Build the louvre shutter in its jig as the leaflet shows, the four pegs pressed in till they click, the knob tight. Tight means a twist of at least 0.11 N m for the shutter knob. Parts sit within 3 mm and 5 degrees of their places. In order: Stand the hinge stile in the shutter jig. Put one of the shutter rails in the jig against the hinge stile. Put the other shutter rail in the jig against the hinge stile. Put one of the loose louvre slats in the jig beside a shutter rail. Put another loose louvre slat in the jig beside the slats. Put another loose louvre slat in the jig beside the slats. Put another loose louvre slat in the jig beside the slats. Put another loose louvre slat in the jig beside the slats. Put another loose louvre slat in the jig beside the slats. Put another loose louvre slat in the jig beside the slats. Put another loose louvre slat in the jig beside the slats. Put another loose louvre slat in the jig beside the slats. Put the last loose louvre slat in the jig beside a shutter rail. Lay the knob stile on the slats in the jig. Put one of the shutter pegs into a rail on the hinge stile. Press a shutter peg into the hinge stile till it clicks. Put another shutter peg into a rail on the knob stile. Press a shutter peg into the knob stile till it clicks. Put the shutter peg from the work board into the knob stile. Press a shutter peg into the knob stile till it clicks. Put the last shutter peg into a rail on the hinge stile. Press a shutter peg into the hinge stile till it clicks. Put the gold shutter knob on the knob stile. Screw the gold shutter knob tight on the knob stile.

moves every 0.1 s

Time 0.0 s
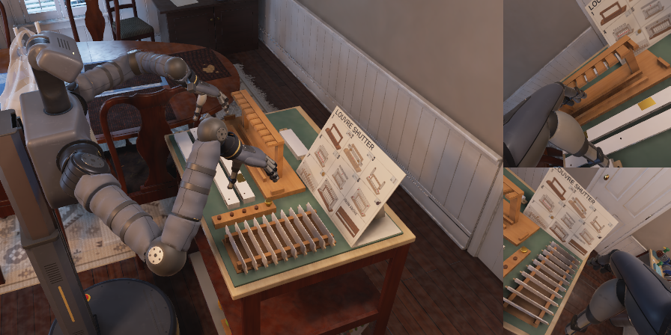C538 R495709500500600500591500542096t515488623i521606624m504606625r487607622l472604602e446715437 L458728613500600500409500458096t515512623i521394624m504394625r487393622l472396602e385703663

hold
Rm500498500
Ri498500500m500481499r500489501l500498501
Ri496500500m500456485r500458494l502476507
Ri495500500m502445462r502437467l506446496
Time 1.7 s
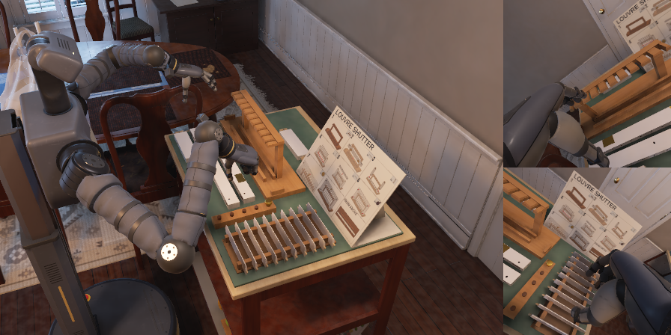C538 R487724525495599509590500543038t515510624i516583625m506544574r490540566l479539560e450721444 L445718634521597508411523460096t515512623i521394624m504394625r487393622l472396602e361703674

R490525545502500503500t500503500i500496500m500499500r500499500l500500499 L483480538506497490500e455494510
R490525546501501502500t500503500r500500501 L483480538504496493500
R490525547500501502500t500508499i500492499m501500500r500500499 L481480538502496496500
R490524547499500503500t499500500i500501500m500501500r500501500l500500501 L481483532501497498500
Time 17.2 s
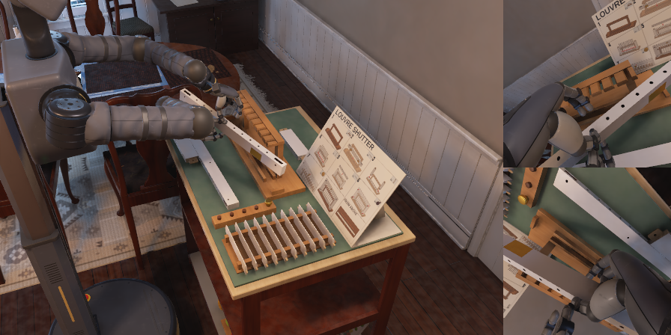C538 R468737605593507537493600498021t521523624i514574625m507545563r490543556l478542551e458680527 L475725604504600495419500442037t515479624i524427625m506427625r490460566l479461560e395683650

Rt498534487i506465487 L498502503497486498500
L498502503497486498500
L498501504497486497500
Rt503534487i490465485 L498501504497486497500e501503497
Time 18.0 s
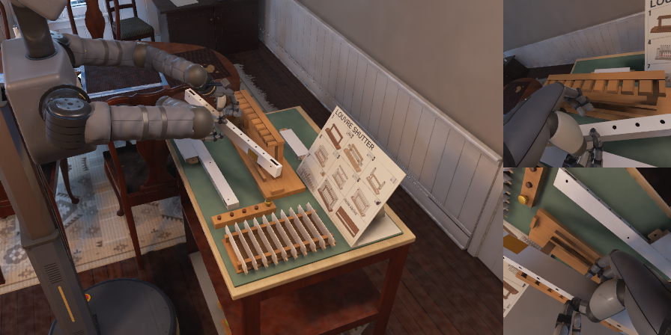C538 R468737605593507537493600498021t525523624i516573625m507545563r490543556l478542551e458680527 L474727607514598489449498414038t516480624i524427625m506427625r490460566l479461560e396688646

Rt497535487i504466488 L500509498
Rt492533488i499464486 L500513498t498497500
Rt500533488i491461484 L500513497t498497501
Rt510532488i497461485 L500509497t499498501
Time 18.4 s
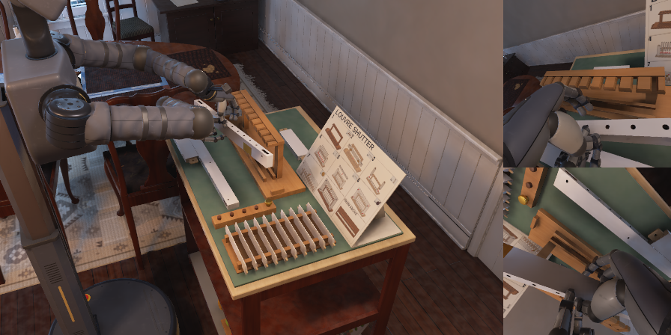C538 R468737605593507537493600498020t518524624i520575626m507545563r490543556l478542551e458680527 L474731606515598489449498414038t515480624i524427625m506427625r490460566l479461560e396690645

Ri500462486 L500505498t500498500
Rt502533488i505464487
Rt494532488
Ri499463485
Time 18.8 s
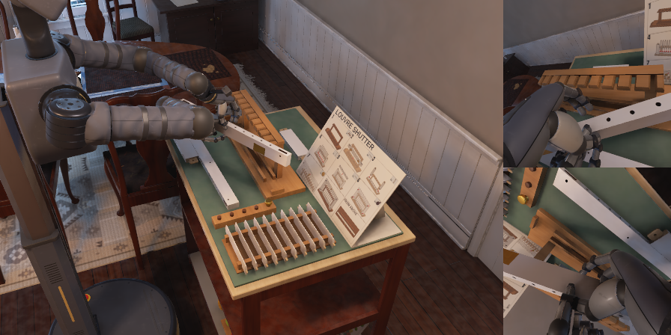C538 R468737605593508537493600498020t521523624i535572625m507545563r490543556l478542551e458680527 L474733605515598489449498414037t515479625i524427625m506427625r490460566l479461560e396691644

Rt503536486i486463484 Lt500497500m500501501
Rt517532488i487462483 Lt500499500i500504501m500504501
Rt521533487i498462485
Rt507535487i504465487 Lm500506500
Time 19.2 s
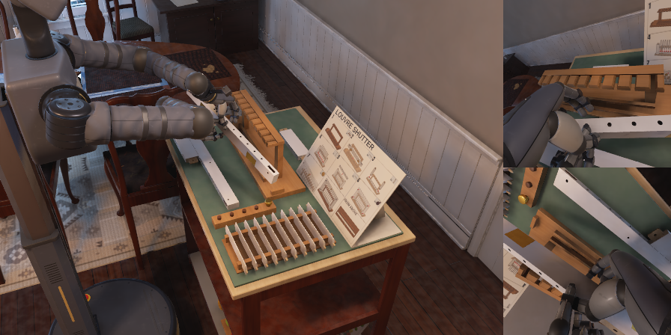C538 R468737605592507537493600498020t529524624i514573625m507545563r490543556l478542551e458680527 L474733605515598489449498414035t515480625i524430626m506430626r490460566l479461560e396691645

Rt495533488i506467488 Li500506500m500506500
Rt491533488i504466487 Lt500498500i500507500m500506500
Li500507500m500506500
Rt497534487i493462484 Li500507500m500506500
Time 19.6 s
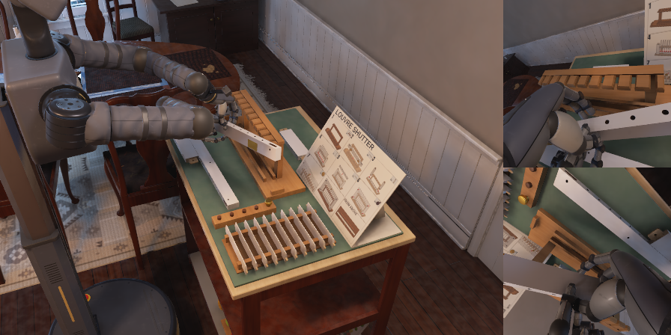C538 R468737605593507537493600498019t517524624i536572625m507545563r490543556l478542551e458680527 L474733605515598490449498414029t515480625i524437626m506436626r490460566l479461560e396691645

Rt509534487i485462484 Li500507500m500502499
Rt519531488i487461483 Li500507499
Rt518533487i499462485 Li500507499
Rt502533488i503464487 Li500506500
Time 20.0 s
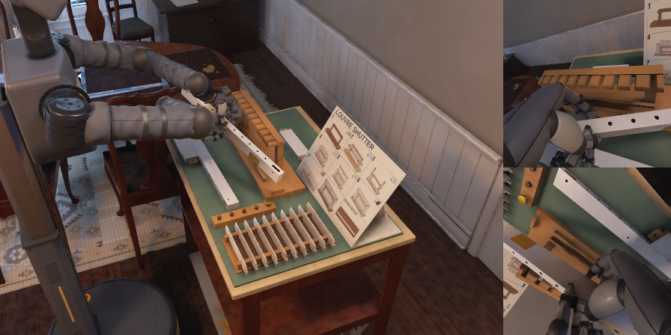C538 R468737605592507537493600498019t530524624i514573625m507545563r490543556l478542551e458680527 L474733605515598489449498414024t516481625i524445625m506438625r490460566l479461560e396691645

Rt494533488i506468488 Lt499494499i500503500m500501500
Rt490533489i505467488 Lt500479495i498505497m500507497r500500498l500500499
Rt493533488i500463486 Lt502467491i497511494m499512495r500500497l500500497
Ri504464487 Lt504472492l501500497
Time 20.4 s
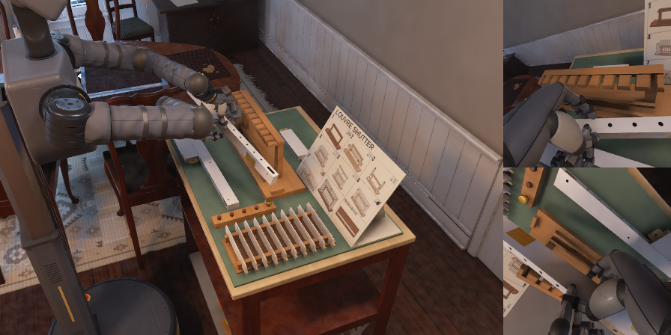C538 R468737605593507537493600498020t525524624i514574625m507545563r490543556l478542551e458680527 L474733605515598489449498414021t514478624i524445626m506439625r490460565l479461559e396691645

Lt504474493r500500497
Rt496533488 Lt503475493m500510496r500500497l501499497
hold
Rt495533488 Lr500500497
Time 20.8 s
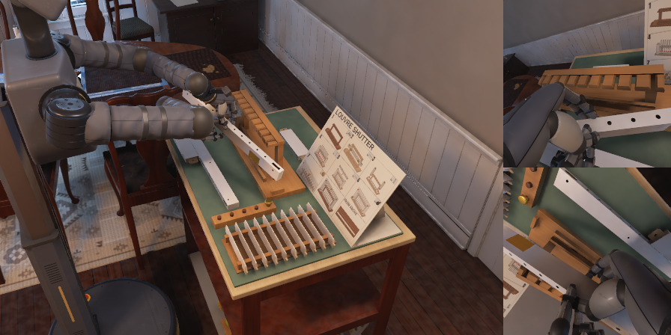C538 R468737605593507537493600498020t524524624i515574625m507545563r490543556l478542551e458680527 L474733605515598490449498414020t515477624i525445625m506440625r490460561l479460555e395691645

Li496513494m500510495r500500497l500500498
Rt494533488
Lt504475493r499499497l500500498
Lt504477494i497512495m499509496
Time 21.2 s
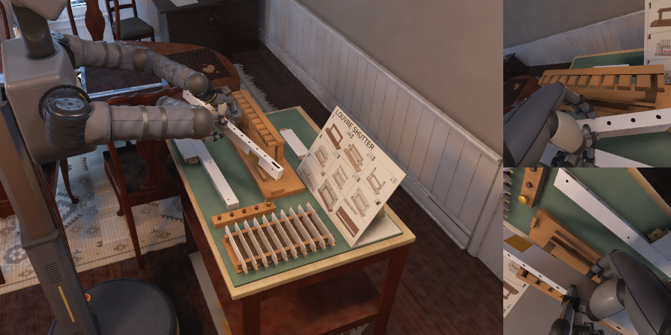C538 R468737605593507537493600498020t523524624i515574625m507545563r490543556l478542551e458680527 L474733606515598489449498414019t514477624i524445625m506440625r490460558l479460553e395691645

Rt494529490i505468489 Lt502490498i499505498m500504498r500500499
Rt493527491i504470490 Lt500501500i501500500m500499500r501501501l500500501
Rt492525492i504471491 Lt500502500i500498500m500498500
Rt493524493i503472492 Lt501503500i500498500m500497500r500500501
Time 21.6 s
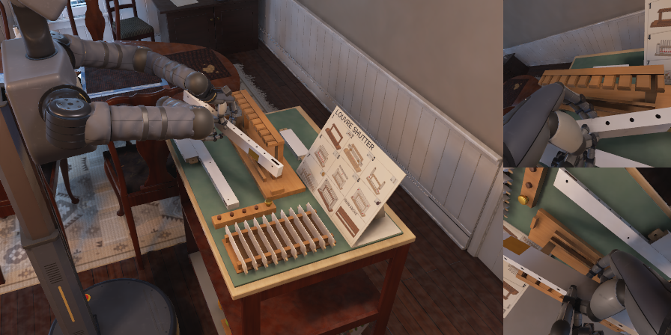C538 R468737605593507537493600498021t519523624i514575625m507545563r490543556l478542551e458680526 L474733606515598489449498414023t513479624i525443626m506438625r491460558l479460553e395691645

Rt496524493 Lt501504500i500497500m500497500
Rt498523493i504473493 Lt501507500i501484500m500489500r500500502l500500502
Rt502524493i505474493 Lt500504500i499482499m500488500l500500503
Rt502523493 Lt500499500i499487500m500492500r499499504l500500503
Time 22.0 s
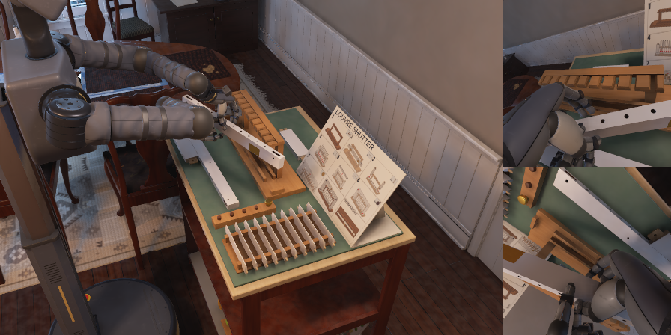C538 R468737605593507537493600498021t514523624i515575625m507545563r490543556l478542551e458680527 L474733605515598489449498414040t515484624i525430626m506428625r491460560l478460555e396691645

Li499496500m500498500r499500504l500500503
Ri502474493 Lt500497500r499500504
Rt502522494 L500498497r500500502l500500502
L500496494r500500502
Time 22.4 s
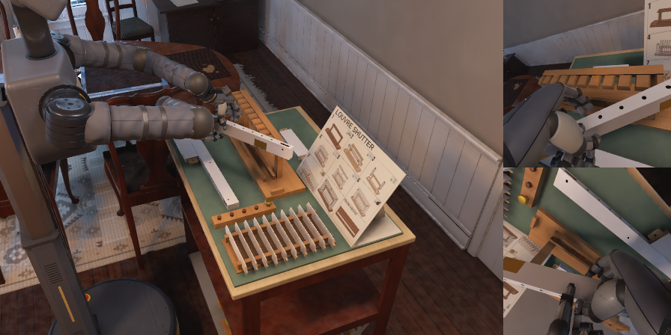C538 R468737605593507537493600498022t514523624i515575625m507545563r490543556l478542551e458680527 L474732605515598489449498414040t515481624i524426626m506426625r490460564l478460558e396691644

L500496494r500500502
Lt500499500l501501501
hold
hold
